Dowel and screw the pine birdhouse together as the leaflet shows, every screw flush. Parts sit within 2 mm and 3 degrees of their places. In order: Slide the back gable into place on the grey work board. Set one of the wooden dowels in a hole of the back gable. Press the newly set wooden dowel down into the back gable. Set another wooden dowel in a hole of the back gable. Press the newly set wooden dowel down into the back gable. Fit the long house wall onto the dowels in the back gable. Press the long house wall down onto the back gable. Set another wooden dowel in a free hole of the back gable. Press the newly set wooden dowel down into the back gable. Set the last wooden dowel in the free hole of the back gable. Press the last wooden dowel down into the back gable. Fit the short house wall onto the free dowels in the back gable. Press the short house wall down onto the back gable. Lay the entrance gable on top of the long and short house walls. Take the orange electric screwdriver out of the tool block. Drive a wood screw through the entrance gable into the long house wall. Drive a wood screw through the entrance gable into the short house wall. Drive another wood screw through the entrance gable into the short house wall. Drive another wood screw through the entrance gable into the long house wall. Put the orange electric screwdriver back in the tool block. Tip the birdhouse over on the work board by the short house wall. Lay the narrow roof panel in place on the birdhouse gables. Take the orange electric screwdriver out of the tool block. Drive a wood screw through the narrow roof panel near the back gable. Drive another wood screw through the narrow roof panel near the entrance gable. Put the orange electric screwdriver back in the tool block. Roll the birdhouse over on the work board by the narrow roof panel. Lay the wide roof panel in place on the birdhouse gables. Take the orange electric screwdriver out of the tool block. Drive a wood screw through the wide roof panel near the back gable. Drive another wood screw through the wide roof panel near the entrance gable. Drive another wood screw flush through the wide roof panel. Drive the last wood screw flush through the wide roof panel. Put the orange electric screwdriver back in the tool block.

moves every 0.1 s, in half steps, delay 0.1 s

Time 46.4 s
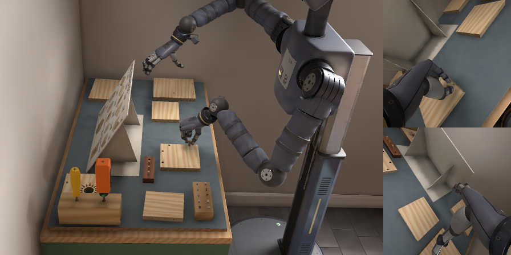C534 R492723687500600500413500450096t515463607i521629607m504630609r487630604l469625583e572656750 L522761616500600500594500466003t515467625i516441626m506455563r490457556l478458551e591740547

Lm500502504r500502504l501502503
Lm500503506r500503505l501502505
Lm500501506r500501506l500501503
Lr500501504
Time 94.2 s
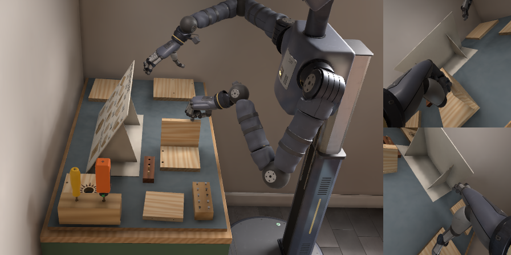C534 R493723687500600500413500450096t515464606i521629607m504630608r488631605l470624585e573666752 L523733615471595509592531475000t522456580i517454624m506456575r490460566l478462559e593742548

L503462500i500498501e463482503
L503476500i499497501e472484494
Li499497501
hold
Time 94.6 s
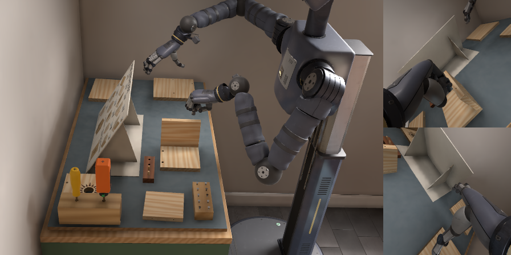C534 R493722687500600500413500450096t515464606i521629607m504630608r488631605l470624585e573666752 L523727615471595508592530475000t522456580i518454624m506456575r490460566l478462559e587739549

hold
Li500498501
Lt499499508i498490503
Lt497508529i497471505
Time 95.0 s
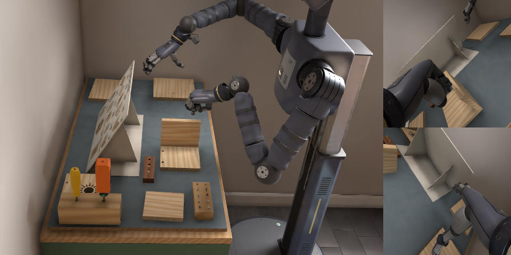C534 R493723687500600500413500450096t515464606i521629607m504630608r488631605l470624585e573666752 L523727615472596508592530475000t521456580i517453624m506456575r490460566l478462559e587739549

Lt495532543i497454502l501500500
Lt495551535i500452497
Lt497548516i501467495
Lt499530500
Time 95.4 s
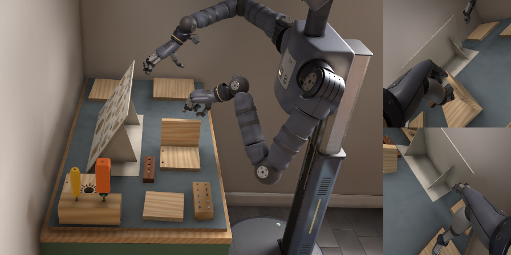C534 R493723687500600500413500450096t515464606i521629607m504630608r488631605l470624585e573666752 L523727615472596508592529475033t517482623i514410628m506456575r490460566l478462559e587739549

Lt499512497l501499500
hold
hold
L497502498t500499500i500501500
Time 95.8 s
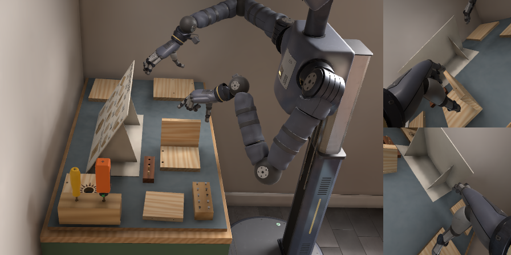C534 R493723687500600500413500450096t515464606i521629607m504630608r488631605l470624585e573666752 L523727615472596508592530475071t515511623i515395624m506456575r490460566l479461559e587739549

L488508486500500497500t500486502i500509502
L476518472497500493500t500483501i500511501
L460528456496502492500t500485501i500516501
L448536445497504490500t500489500i500512500
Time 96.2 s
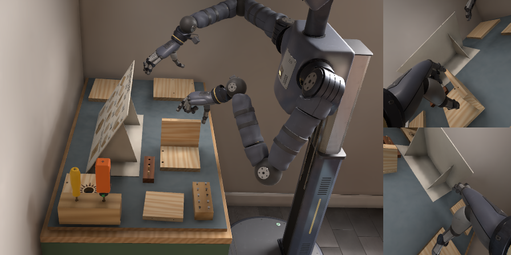C534 R493723687500600500413500450096t515464606i521629607m504630608r488631605l470624585e573666752 L520729612474596507593527475057t515501625i515402625m506456575r490460566l479461559e587739547

L443540439497504488500t500486500i500512500
L439542434497504488500t500486500i500512500
L438542433497504488500t500487500i500512500
L438542433497504488500t500491500i500512500
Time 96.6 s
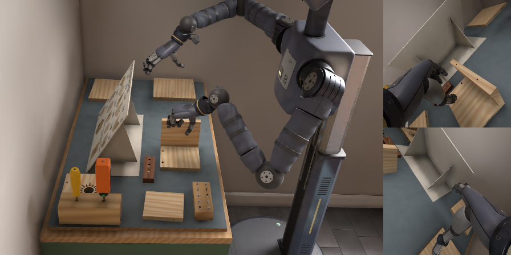C534 R493723687500600500413500450096t515464606i521629607m504630608r488631605l470624585e573666752 L508738599483598505594518471033t515485625i515418625m506456575r490460566l479461559e586735537

L436542434497504488500t500492500i500512500
L438542435497504488500t500491500i500511500
L441540438495504489500t501487497i501515497m500500498r500500499l500500499
L448536445497502490500t500499500i499503500m500500499r501500500l500501500
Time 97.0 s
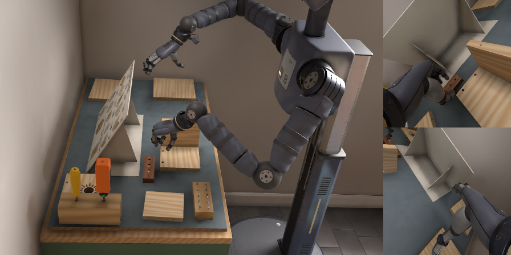C534 R493723687500600500413500450096t515464606i521629607m504630608r488631605l470624585e573666752 L495747584493600503594507468015t515474625i516433626m506456575r490460566l479461559e582730532

L460528456497502493500t501491497i501510497l500501500
L472520467496502495500t502475490i504524489m500500498r500500498l500500498
L486510482t500497499i500504499m500500501r499500500l500499500
Lt501489497i501509497m500500498r499500498l500499498
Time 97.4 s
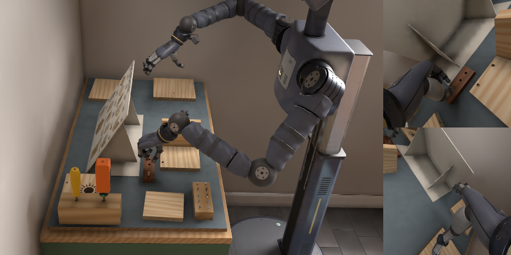C534 R493723687500600500413500450096t515464606i521629607m504630608r488631605l470624585e573666752 L485754574500600500594500466000t516462621i517447622m506456573r491460565l479461559e577726530

Lt499511504i497487504m500500502r500500502l501500502
Lr500500501
Li498489503l500500501
hold
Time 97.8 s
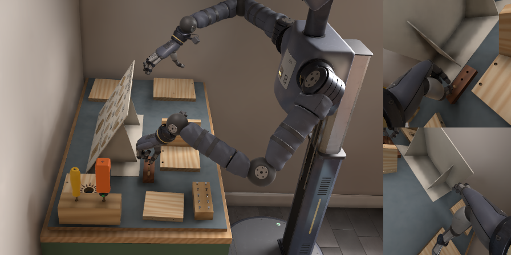C534 R493723687500600500413500450096t515464606i521629607m504630608r488631605l470624585e573666752 L485754573500600500594500466002t515466624i516441624m506456574r490460566l479461559e577726530

hold
hold
L500516503
L500530503
L502534501
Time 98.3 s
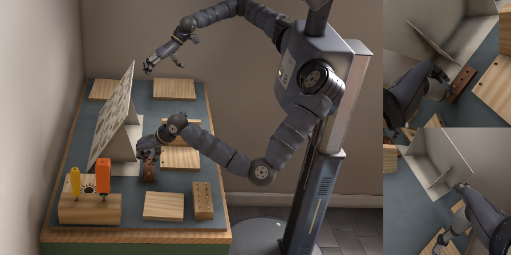C534 R493723687500600500413500450096t515464606i521629607m504630608r488631605l470624585e573666752 L485757573500600500594500466008t515470625i515437625m506456575r490460566l478461559e578727531

L500530500
L500518500
L500506500
hold
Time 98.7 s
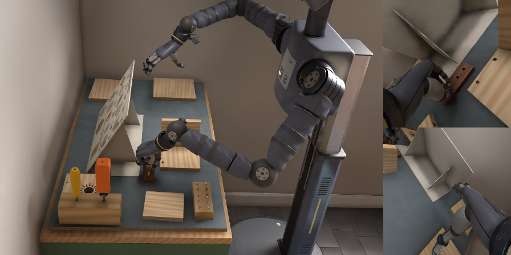C534 R493723687500600500413500450096t515464606i521629607m504630608r488631605l470624585e573666752 L485762574500600500594500466008t515470625i515437625m506456575r490460566l478461559e579728532

hold
Lt500493500i500505500
hold
hold
Lt500493499i500505500
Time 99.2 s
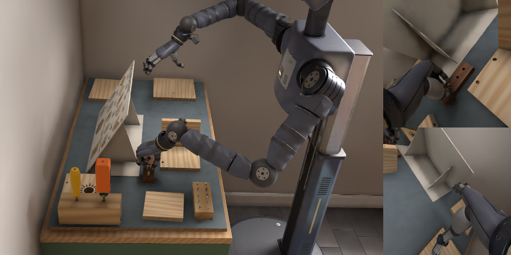C534 R493723687500600500413500450096t515464606i521629607m504630608r488631605l470624585e573666752 L485761574500600500594500466003t515467625i516440626m506456574r490460566l478461559e579728532

Lt500493499i500505500
Li501505500
Lt501497499i501503499
Lt501493497i501507497m500500498r500500499l501500499
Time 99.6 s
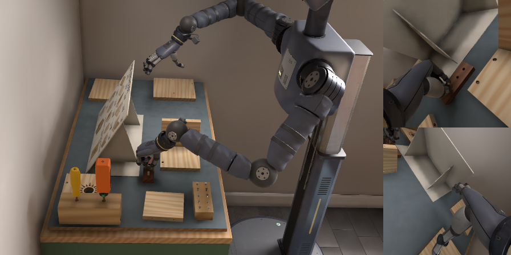C534 R493723687500600500413500450096t515464606i521629607m504630608r488631605l470624585e573666752 L485761574500600500594500466000t514463625i516443626m506456574r490460566l478461559e579728532

Lt502488495i502511495m500500497r500500497l501500497
Li502512496
Li502511496m500500497r500500497
Lm500500497r500500497l501499498
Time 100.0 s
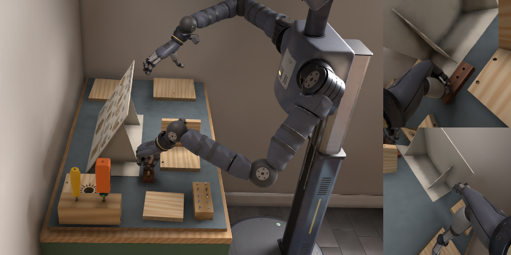C534 R493723687500600500413500450096t515464606i521629607m504630608r488631605l470624585e573666752 L485762573500600500594500466000t515462624i516444625m506456572r490460564l479461557e579728532

Lm500500497l501499498
Lm500500497r500500497l500499498
hold
L500490500m500500497r500499497l500500498
L500470500
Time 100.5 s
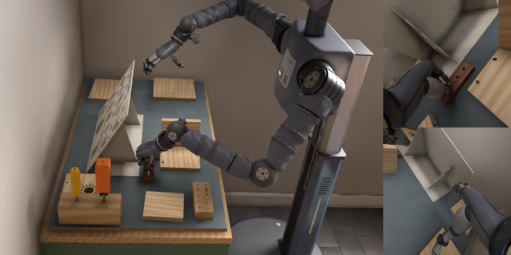C534 R493723687500600500413500450096t515464606i521629607m504630608r488631605l470624585e573666752 L485762573500600500594500466000t515462624i516445625m506456568r490460560l479459554e579728532

L505460511m500500497r500499498l500499498
L511464533
L516476546m500500497r500499498
L516486549
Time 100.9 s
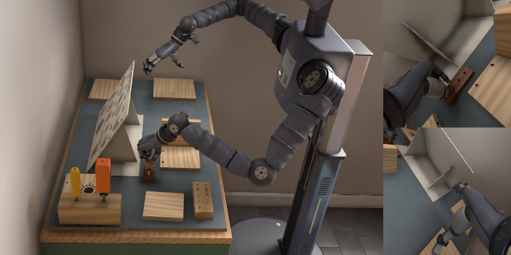C534 R493723687500600500413500450096t515464606i521629607m504630608r488631605l470624585e573666752 L486755577500600500594500466000t515462624i516445625m506456565r490459557l478459552e577727532

L513494537
L507498517t501492498i501507498m500499499r500498499l500500499
Lt501495499i501504499m500499501r500499500l501500500
Lm500500502r500500502l501500501
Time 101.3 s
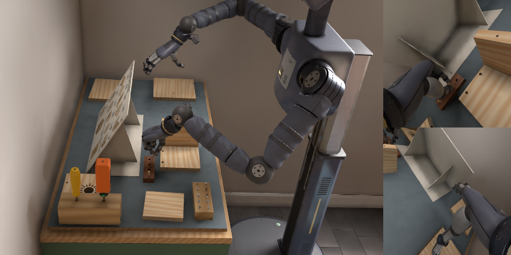C534 R493723687500600500413500450096t515464606i521629607m504630608r488631605l470624585e573666752 L489753585500600500594500466000t515462624i516444625m506456563r490458556l478458551e576728535

Lm500501503l501501502
L504500508r500501502
L510500524503500500500
L516500543504500501500
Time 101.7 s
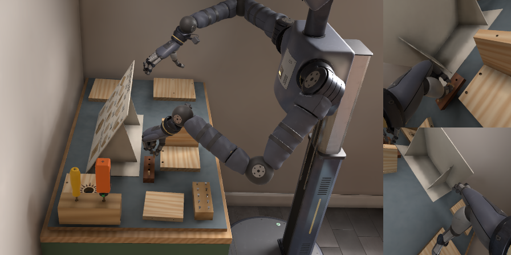C534 R493723687500600500413500450096t515464606i521629607m504630608r488631605l470624585e573666752 L489753585500600500594500466000t515462624i517444626m506456565r490458558l479459553e576728535

L521498560503500502500
L525500568503500502500
L525502568505500504500
L520510551
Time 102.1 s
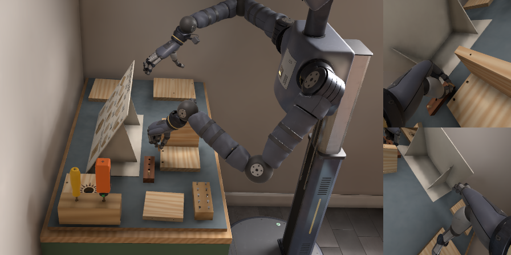C534 R493723687500600500413500450096t515464606i521629607m504630608r488631605l470624585e573666752 L493753597499600503594502466000t515462624i517444626m506456566r490459558l479459553e577731541

L508524526
L503526507
hold
hold
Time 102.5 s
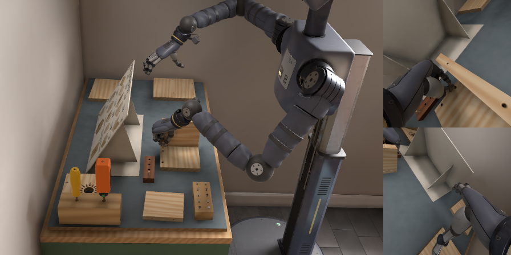C534 R493723687500600500413500450096t515464606i521629607m504630608r488631605l470624585e573666752 L496757604498600504594504466000t515462624i517444626m506456566r490459558l479459553e579734545

L500500500
hold
L500502500
L500504500
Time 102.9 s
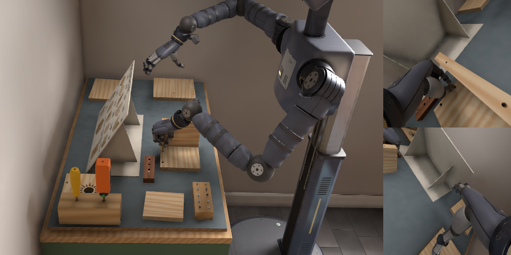C534 R493723687500600500413500450096t515464606i521629607m504630608r488631605l470624585e573666752 L496757604498600504594504466000t515462624i517444626m506456566r490459558l479459553e579734545

L500504500
hold
hold
L503504500
L503506500
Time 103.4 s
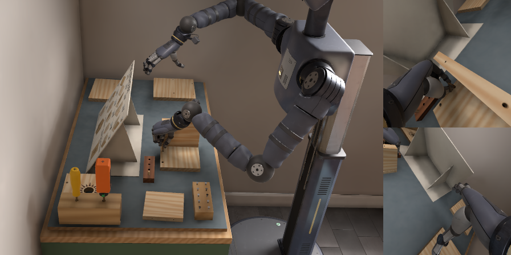C534 R493723687500600500413500450096t515464606i521629607m504630608r488631605l470624585e573666752 L496758604498600504594504466000t515462624i517444626m506456566r490459558l479459553e579734545

L501506498
L500508500
L500508500
L500506500
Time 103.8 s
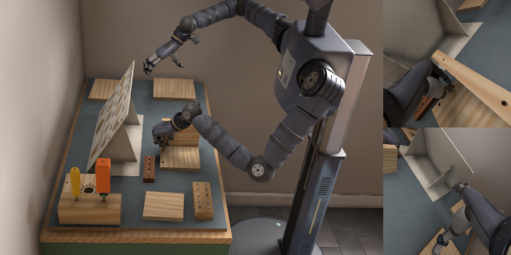C534 R493723687500600500413500450096t515464606i521629607m504630608r488631605l470624585e573666752 L496760604498600504594504466000t515462624i517444626m506456566r490459558l479459553e580734545

hold
L500504500t502494498i500506497m500500501r499500501l500500501
Li500507497
Lt502493498m500499500r500499500l500499500
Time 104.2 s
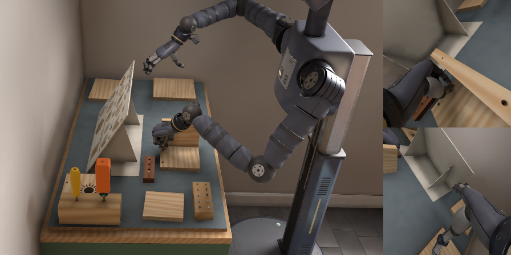C534 R493723687500600500413500450096t515464606i521629607m504630608r488631605l470624585e573666752 L496760604497600504594504466000t515462624i517444626m506456566r490459559l479459553e580735545

Lt502491498i501508498m500499499r500499499l500499499
Lt502490497i501509497m500499498r500499498l500499498
Lt502491497i501508497
Lt501497499i501503499m500501500r500501500l500501500
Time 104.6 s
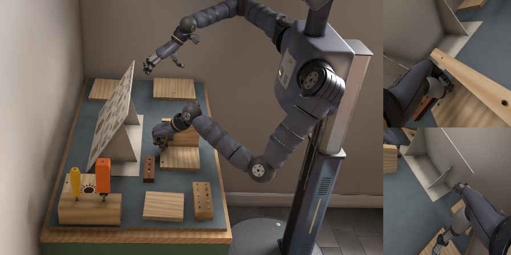C534 R493723687500600500413500450096t515464606i521629607m504630608r488631605l470624585e573666752 L496760604497600504594504466000t515462624i516444625m506455565r490458558l478458553e580735545

Lt500501500i500499500m500501501r500500501l500501501
Lt500502500i500498500
Lt500504500i499497500r500500501
Lt500504500i499496500
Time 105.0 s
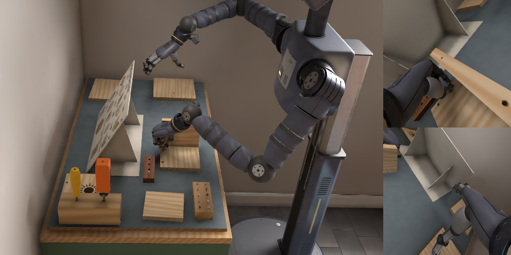C534 R493723687500600500413500450096t515464606i521629607m504630608r488631605l470624585e573666752 L496760604498600504594504466000t515464625i516443625m507456566r490458558l478459553e580735545

hold
Lt500502500m500500502r500500502l501501502
Lr500500503l501502503
Lt500501500i500499500m500502504r500500504
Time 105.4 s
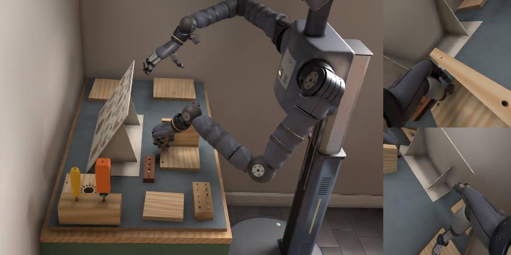C534 R493723687500600500413500450096t515464606i521629607m504630608r488631605l470624585e573666752 L496761604498600504594504466005t515468625i515439625m507456566r490458559l478460554e580735545

Li500499500m500502504l501501503
Lm500501504r500500502
Lr500500502
Lm500500502l500500502
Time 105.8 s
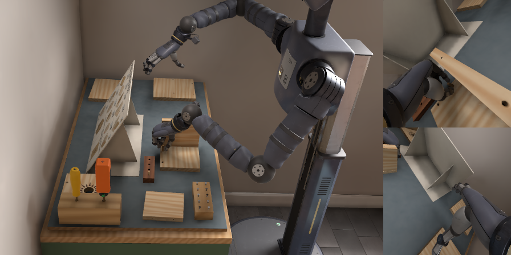C534 R493723687500600500413500450096t515464606i521629607m504630608r488631605l470624585e573666752 L496760604498600504594504466005t515468624i515438625m507458572r490458564l479461558e580735545

Lm500500502
L500498500m500499502r500501501
L500484500
L503470500r500501501
L512474497497500498500r500501501
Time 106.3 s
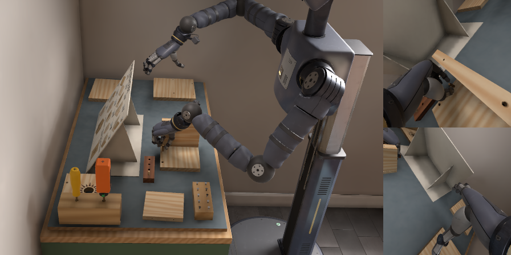C534 R493723687500600500413500450096t515464606i521629607m504630608r488631605l470624585e573666752 L496758604497600504594504466006t515468624i515438625m507457574r490459565l479462559e580734545

L523488492491500496500
L519496494
hold
hold
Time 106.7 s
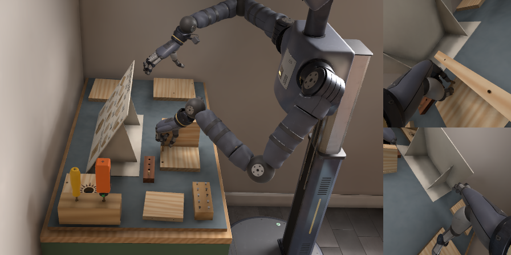C534 R493723687500600500413500450096t515464606i521629607m504630608r488631605l470624585e573666752 L500755603499600500594501466006t515468624i515438625m507457574r490460566l479462559e580734544

hold
L500502500
L500506500
L501510498
L503514500
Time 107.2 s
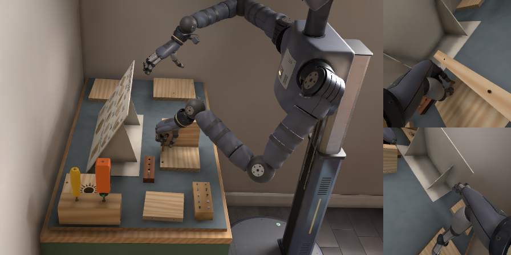C534 R493723687500600500413500450096t515464606i521629607m504630608r488631605l470624585e573666752 L500756603499600500594501466005t515468624i516438625m507457574r490460566l479462559e580734544

L501518498
L501520498
L503524500
L503528500
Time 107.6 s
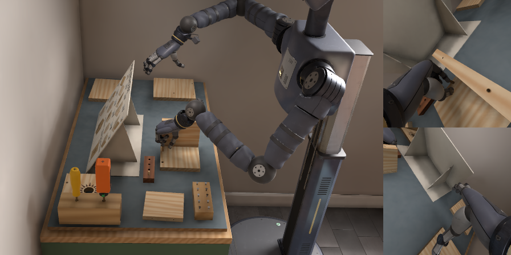C534 R493723687500600500413500450096t515464606i521629607m504630608r488631605l470624585e573666752 L499757603498600501594502466005t515468624i516439625m507457574r490460566l479462559e581734544

L504530498i499498501
L504532498i499497501
hold
Li499496502
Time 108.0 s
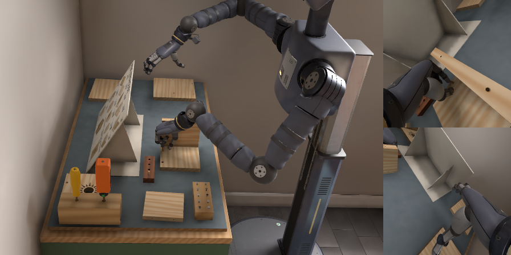C534 R493723687500600500413500450096t515464606i521629607m504630608r488631605l470624585e573666752 L499758603497600501594504466004t515468624i516440625m507457574r490460566l479462559e581735544

Li499495502
hold
Li499494502
L504532498i499493502
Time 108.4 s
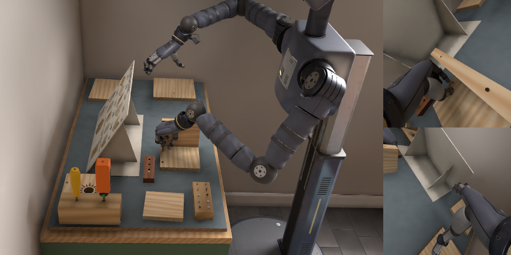C534 R493723687500600500413500450096t515464606i521629607m504630608r488631605l470624585e573666752 L499758603496600501594504466004t515468625i516441625m507457574r490460566l479462559e581735544

L504534498i499493501
L505538496i499492501
L504540495i499491502
L504540495
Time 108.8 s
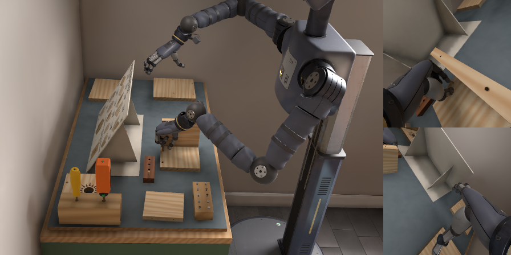C534 R493722687500600500413500450096t515464606i521629607m504630608r488631605l470624585e573666752 L499759603496600502594505466005t515468625i516440624m507457574r490460566l479462559e582735544

Li498490503
hold
Li498489503
Lt500502500i498487503
L504524495i498486503
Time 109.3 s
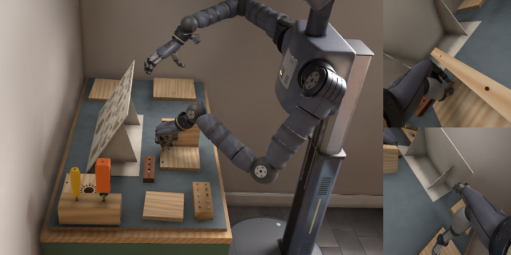C534 R494722687500600500413500450096t515464606i521629607m504630608r488631605l470624585e573666752 L499759603496600502594505466004t515468625i516441624m507457574r490460566l479462559e582735544

L503504492i498485503e490492493
L489494465i498486502
L470486432i499496500
L467484409i501507499
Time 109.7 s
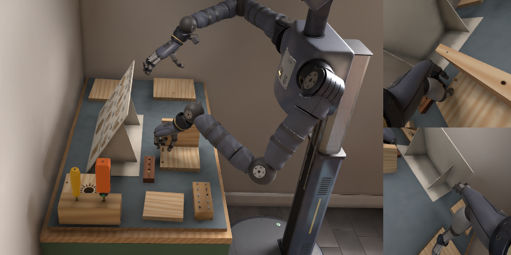C534 R492723687500600500413500450096t515464606i521629607m504630608r488631605l470624585e573666752 L497758598499600500594501466013t515470625i514426627m507457574r490460566l479462559e580734541

L465486401i501509498
L464490403i501508499
L464492407
L469494423i500502500
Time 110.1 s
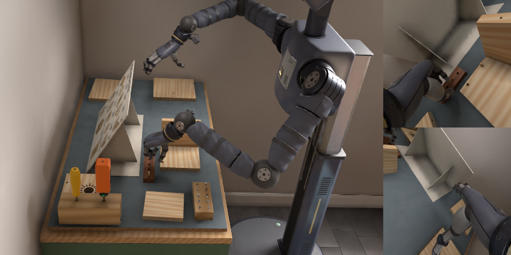C534 R493722687500600500413500450096t515464606i521629607m504630608r488631605l470624585e573666752 L490755577499600500594501466009t515471625i515435626m507457574r490460566l479462559e580728531

L478496442
L487496466
hold
hold
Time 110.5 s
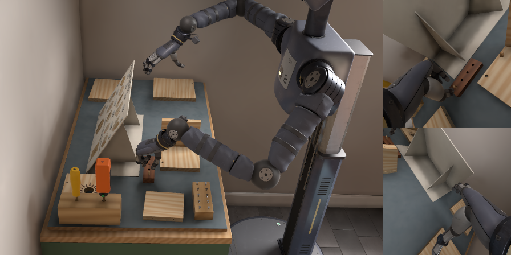C534 R493723687500600500413500450096t515464606i521629607m504630608r488631605l470624585e573666752 L485754566499600501594501466009t515470625i515436626m507457574r490460566l479461559e579724526

L500502500
hold
L502512501
L503526502
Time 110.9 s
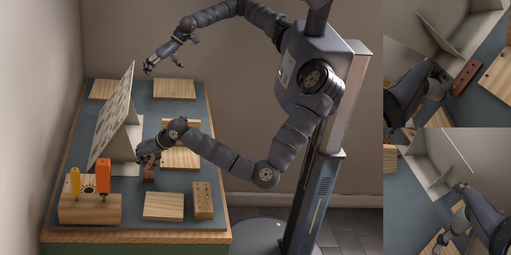C534 R493723687500600500413500450096t515464606i521629607m504630608r488631605l470624585e573666752 L485755566499600500594501466009t515470625i515436626m507457574r490460566l479461559e579725526

L502534501
L500532500
L500522500
L500510500
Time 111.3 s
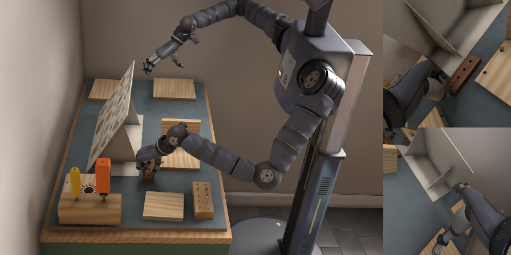C534 R493723687500600500413500450096t515464606i521629607m504630608r488631605l470624585e573666752 L485761566499600500594501466009t515470625i515436626m507457574r490460566l479461559e581726527

hold
hold
Lt500495500i501506500
hold
Lt500495500i501507500
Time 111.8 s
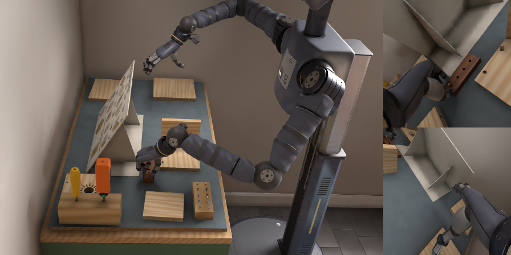C534 R493723687500600500413500450096t515464606i521629607m504630608r488631605l470624585e573666752 L485761566499600500594501466008t515470625i515437626m507457574r490460566l479462559e581726527

Lt500495500i501508500
Lt500495500i501507500
Lt500495500i501508499
Lt501496499i501507498
